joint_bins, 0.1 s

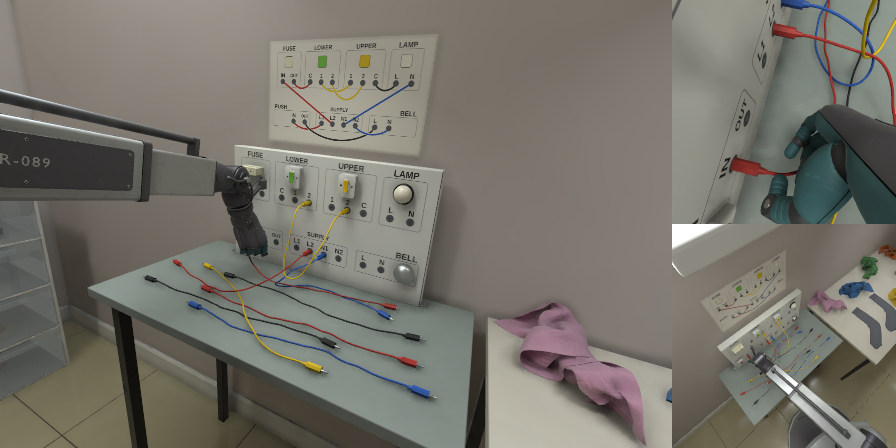R joints -24 80 142 -4 -62 120, 693 299 849, 28 65 -70, 14 -76 -64, 7, tips 18 29 104, 18 66 105, 6 36 86, -9 31 78, -18 32 69. Torso joints 667. Base. Camera 239 -446 1191, 70 65 -29, 70 -71 8

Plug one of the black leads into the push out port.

129 128 123 128 130 122 20 128 128 128 128 128 128 128 128 128 128 128 128 128 128 128 128 128 128 128
